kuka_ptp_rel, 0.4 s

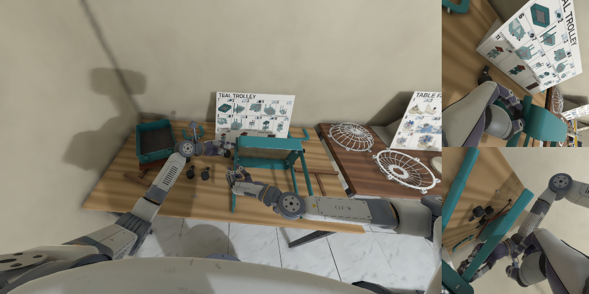R joints 55 53 -102 129 -54 -26 5, 435 -17 200, 93 38 -1, -37 90 -24, 7, tips 15 31 124, 15 62 126, 6 44 75, -10 40 66, -21 39 60. L joints 20 13 -21 90 63 -55 76, 583 -10 160, 0 -100 -3, -75 -1 66, 14, tips 15 -31 124, 24 -60 125, 6 -61 125, -10 -43 55, -22 -42 50. Torso joints 690. Base. Head 5 49. Camera 127 7 678, 65 5 -76, 8 -100 0

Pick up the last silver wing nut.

R: PTP_REL {A1 -5.05, A2 -4.32, A3 3.15, A4 -0.18, A5 3.43, A6 -6.77, A7 8.27}
R: GRIP(6.6)
L: PTP_REL {A1 0.02, A2 0.00, A3 0.00, A4 0.06, A5 -0.04, A6 -0.04, A7 0.08}
L: GRIP(0.1)
